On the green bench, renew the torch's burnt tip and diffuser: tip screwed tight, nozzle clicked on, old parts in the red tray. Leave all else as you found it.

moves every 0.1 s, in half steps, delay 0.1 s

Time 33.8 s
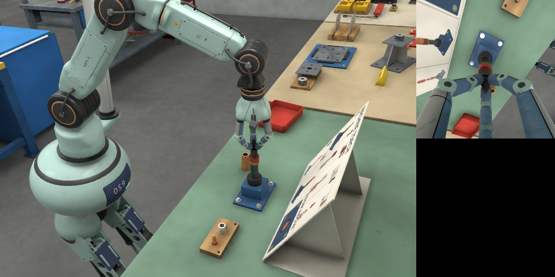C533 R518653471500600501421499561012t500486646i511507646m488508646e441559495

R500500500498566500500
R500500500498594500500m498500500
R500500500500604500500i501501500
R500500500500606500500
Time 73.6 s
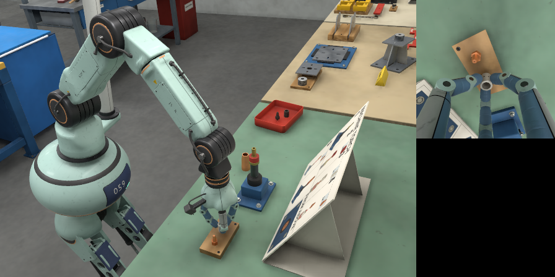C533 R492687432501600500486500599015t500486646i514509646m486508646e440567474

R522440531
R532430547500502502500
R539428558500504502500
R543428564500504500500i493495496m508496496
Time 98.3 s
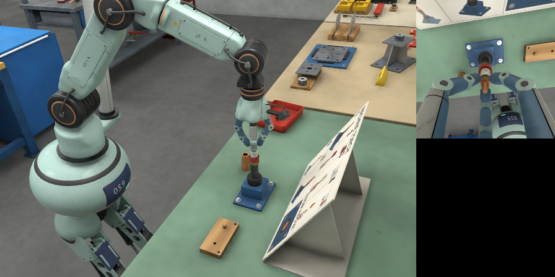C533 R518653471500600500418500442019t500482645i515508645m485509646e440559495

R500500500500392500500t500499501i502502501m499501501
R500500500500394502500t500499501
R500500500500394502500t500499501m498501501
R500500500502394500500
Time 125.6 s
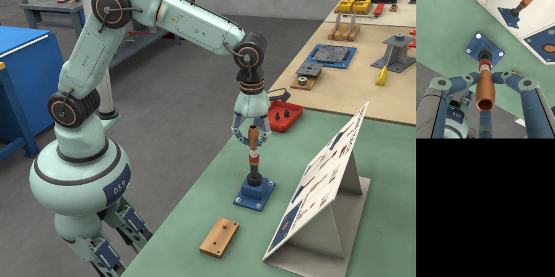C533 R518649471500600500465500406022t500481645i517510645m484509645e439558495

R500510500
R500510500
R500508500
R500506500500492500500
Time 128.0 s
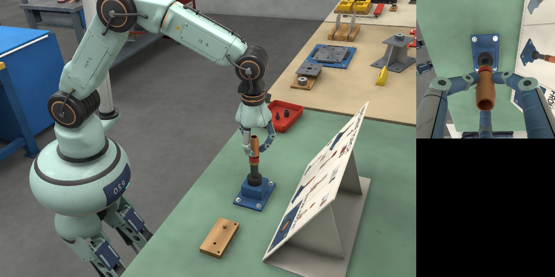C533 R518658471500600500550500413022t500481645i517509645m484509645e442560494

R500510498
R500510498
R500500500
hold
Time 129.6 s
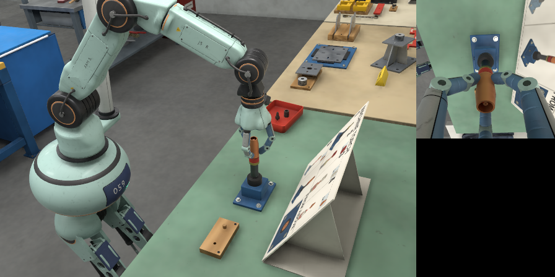C533 R518659471500600500550500413020t500482644i516509644m484509644e442560494

R500524500t500524487i471483479m530483478
R500526498
R502500498
hold
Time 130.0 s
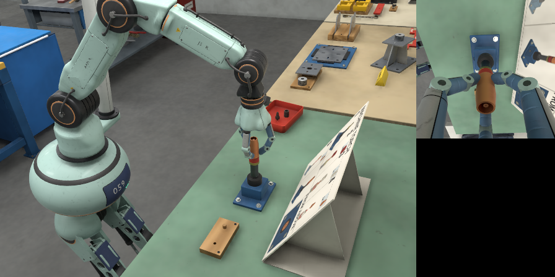C533 R518659471500600500550500413020t500482645i516509644m485509644e442561494

hold
hold
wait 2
R500500500
R500498500
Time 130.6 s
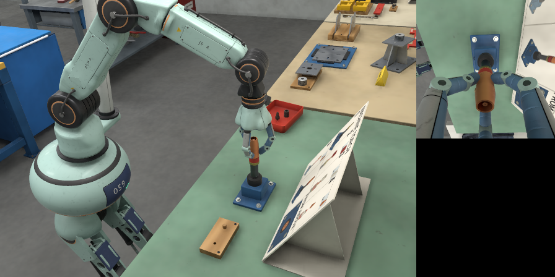C533 R518659471500600500550500413020t500481645i516509644m484509644e442560494

R500496500
hold
R500496500
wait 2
R500498500t500513494i484491491m517491491
Rt500500499i499500500m501500500
R500500500500498500500t500498500i502501500m498501500
R500500500500496500500t500500499i500500499m500500499
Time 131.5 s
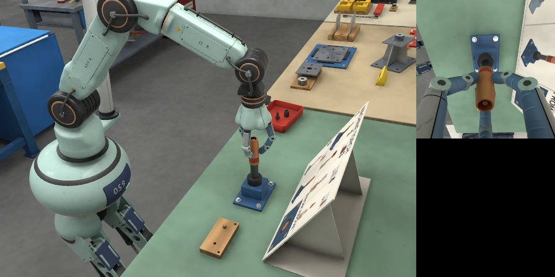C533 R518659471500600500550500414025t500479645i517510645m483510646e442560494

R500496500t500499500i501501500m499501500
R500490500t500497500i503502500m497502500
R500478500t500483501i515509501m485509501
R498464500i514508501
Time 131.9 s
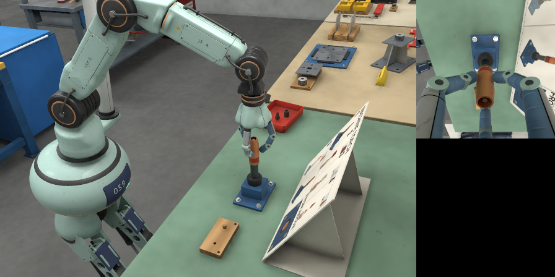C533 R518656471500600500551500414036t500473646i522513645m478512646e441560495

R498442500t500489501i510506501
R500424500
R496412502
R490406502
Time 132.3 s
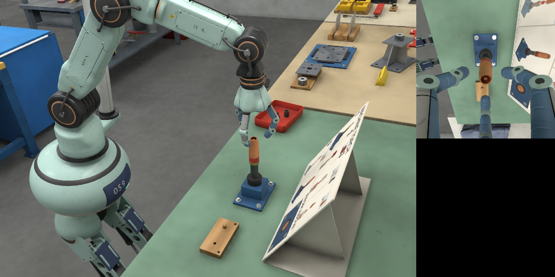C533 R518640471500600500551500414059t500462647i532518646m467519646e437556496

R480414505i501501500
R476430509
R478454509
R484474505
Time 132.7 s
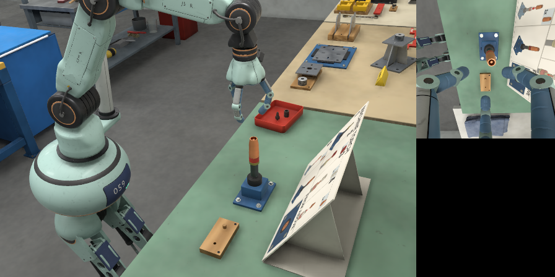C533 R513625473500600500551500414060t500462647i533519646m467519646e430552498

R492488502
R498498500
hold
hold
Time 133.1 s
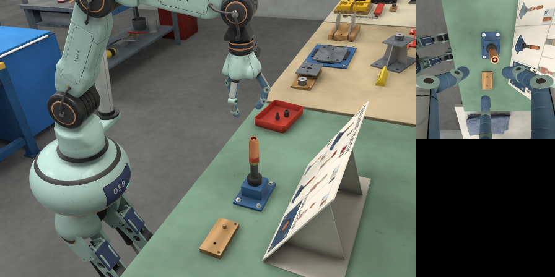C533 R512624473500600500551500414060t500462647i533519646m467519646e430551498

hold
hold
hold
hold
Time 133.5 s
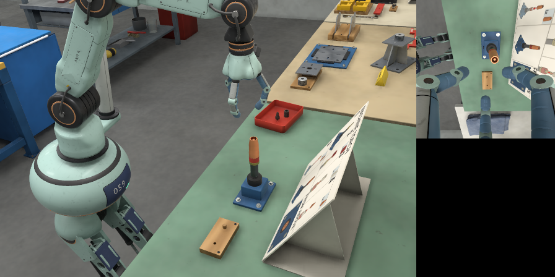C533 R512624473500600500551500414060t500462647i533519646m467519646e430551498

hold
hold
hold
hold
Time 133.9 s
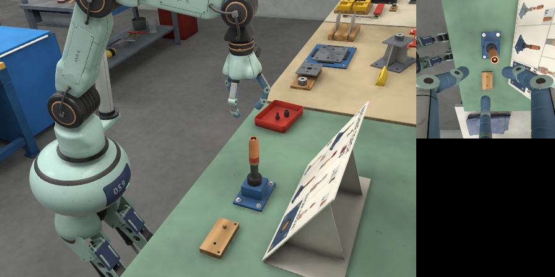C533 R512624473500600500551500414060t500462647i533519646m467519646e430551498

done
